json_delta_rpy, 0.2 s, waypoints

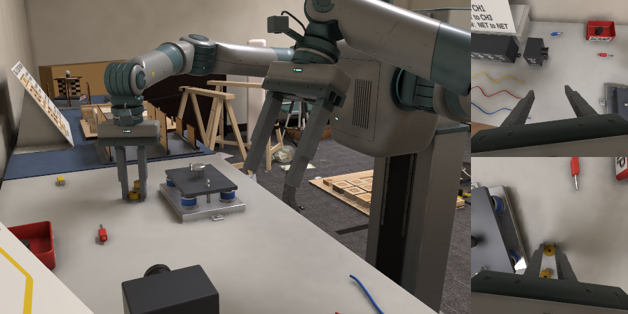R 730 15 16, 0 0 -100, 95 -32 0, 29. L 572 399 170, 45 15 -88, 30 -95 0, 80. Base. Camera 842 933 371, -35 -89 -29, -93 37 -1

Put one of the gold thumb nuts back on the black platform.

{"right": {"position": {"x": -1.0, "y": 0.7, "z": 23.9}, "rotation": {"roll": 0.4, "pitch": -0.2, "yaw": 15.5}, "grip": 0.15}, "left": {"position": {"x": 0.0, "y": 0.0, "z": 0.1}}}
